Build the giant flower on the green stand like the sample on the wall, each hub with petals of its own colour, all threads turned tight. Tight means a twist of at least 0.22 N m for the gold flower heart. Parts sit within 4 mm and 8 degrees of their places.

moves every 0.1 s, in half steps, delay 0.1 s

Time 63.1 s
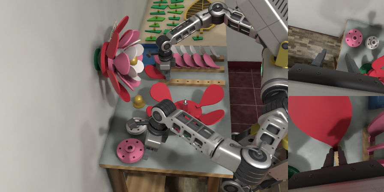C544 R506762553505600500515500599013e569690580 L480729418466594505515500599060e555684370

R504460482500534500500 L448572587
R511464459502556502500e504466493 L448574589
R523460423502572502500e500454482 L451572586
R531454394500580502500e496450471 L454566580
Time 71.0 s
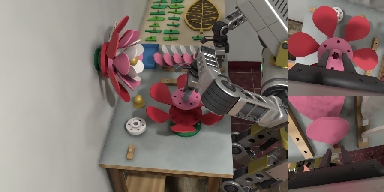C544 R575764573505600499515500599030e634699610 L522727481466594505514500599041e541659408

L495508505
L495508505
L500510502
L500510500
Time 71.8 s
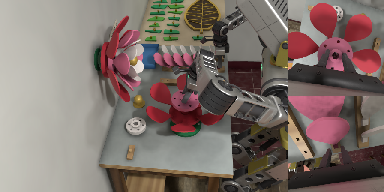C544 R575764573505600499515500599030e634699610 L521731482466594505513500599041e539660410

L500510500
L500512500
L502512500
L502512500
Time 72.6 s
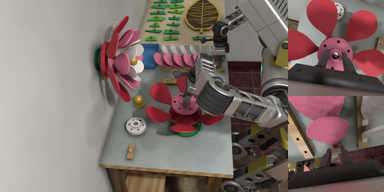C544 R575764573505600499515500599030e634699610 L521736482466594505514500599041e537662411

L500510500e501498506
L500512500
L500510500
L500510500
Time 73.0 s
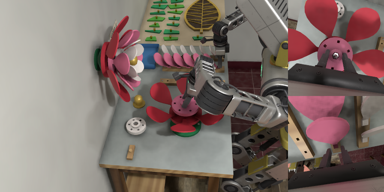C544 R575764573505600499515500599030e634699610 L521738482466594505514500599041e537662411

L500510500
L500512500
L500512500
L500510500
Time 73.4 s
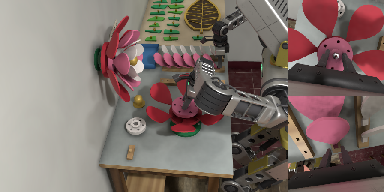C544 R575764573505600499515500599030e634699610 L521741482466594505514500599041e536663412

L500510500
L500510500
L500512500
hold
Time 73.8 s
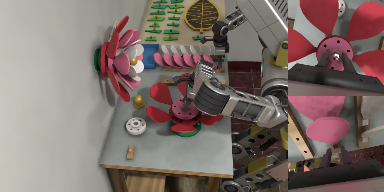C544 R575764573505600499515500599030e634699610 L521743482466594505514500599041e535664413

L502504498
hold
hold
L500502500498498498500
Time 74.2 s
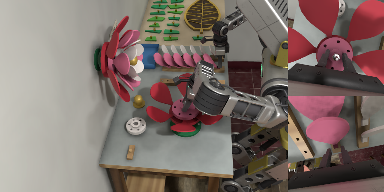C544 R575764573505600499515500599030e634699610 L521743482465594505514500599041e535664413

hold
R500506500
R500516500500498502500 L500502500500500500500
R500522500
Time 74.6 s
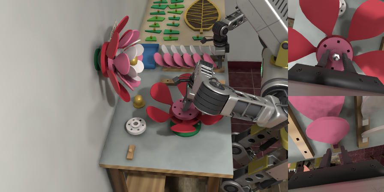C544 R575765573505600499515500599030e634700610 L521743482466594504513500599041e535664413

R500520500
R500514500
R500508502500500500479 L500502500500500500510
L500504500
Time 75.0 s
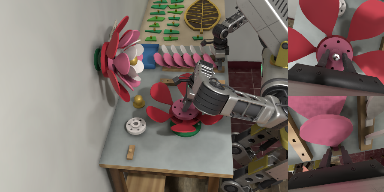C544 R575768573504600499514500599026e634700610 L521743482466594504513500599041e535664413

hold
hold
R500500500500500500495
R498490500500500500504 L500488500
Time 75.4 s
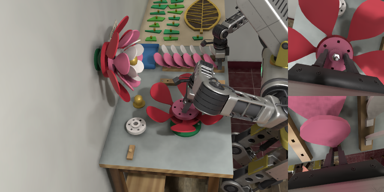C544 R575768573504600499514500599014e634700610 L521744482466594504513500599051e535664413

R498474500 L500470500
R498456500 L499450494500496498500
R498446500500498500500 L499438485500486492509
R497434497500492500500 L496438462500466480500
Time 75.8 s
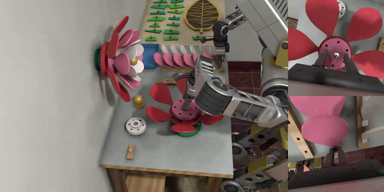C544 R575760573504600499514500599013e635700610 L521734480468595503508500600060e538662410

R495420495500484500500 L493450437501444465500e520498453
R482416471500476500500 L488466414507428457500e521514431
R462424439500470500500 L481476400512422455500
R448440411500468500500 L472484392518424457500
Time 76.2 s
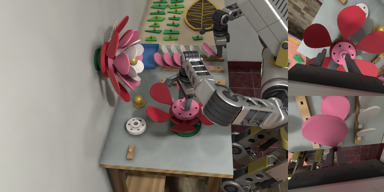C544 R570743567504600500497500600012e627692609 L519726464497600500460499592060e543665395

R440454399500470502500 L468486393523426460500
R437462394500470502500e381428456 L466488394528430467500
R435466392500472502500e382434442 L463492398528432473500
R435466392500472502500e390446433 L458494401529438478500
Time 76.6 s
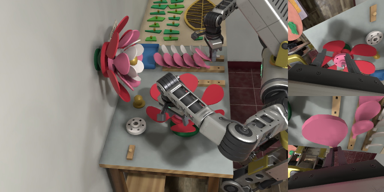C544 R558734544503600502475499597012e601676600 L511723441517596524419499559060e552678375

R435468392498472502500e398458425 L455494406529444482500
R435468392498472502500e405466418 L452496410527452487500
R435468392498470502500e413474412 L447498413524458493500e527546471
R435468392500470502500e422480405 L452500426519468496500
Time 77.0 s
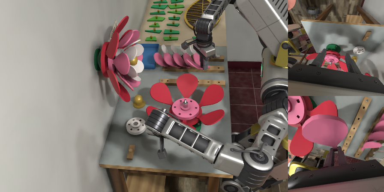C544 R544727521503600501455500589012e580669582 L501722421512586550403500525060e559689366

R435468392500472502500e432486399 L465502445513478497500
R435468394499472504500e439490395 L478500471506488499500
R437468394499472504500e448496392 L490500488
R435470392498472502500e455504386
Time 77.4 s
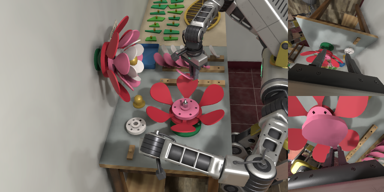C544 R531720497502600502437500578012e567666559 L496722413508582556401500514060e560691365

R435474392498470502500e463510377
R439492403500472502500
R448518419499478504500
R464554447500486502500
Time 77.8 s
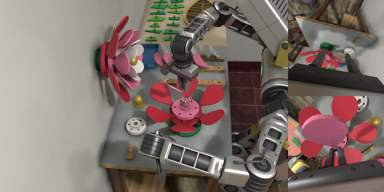C544 R519719476501600501423501564012e560671534 L496722413508583556401500514060e560691365

R482584478
R493586496e487532505
R497566503500500502500
R500540502
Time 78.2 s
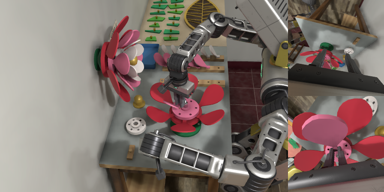C544 R517735472501600501421500562012e557678532 L496722413508583556401500514060e560691365

R500522502
R498508502
R500504502
hold
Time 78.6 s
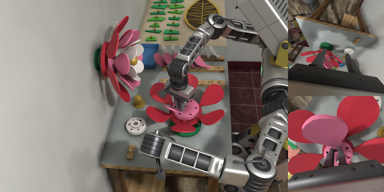C544 R517738473501600501421500562012e557680533 L496722413508583556401500514060e560691365

hold
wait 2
R502504500500498500500
R502508500
R502512500500498500500
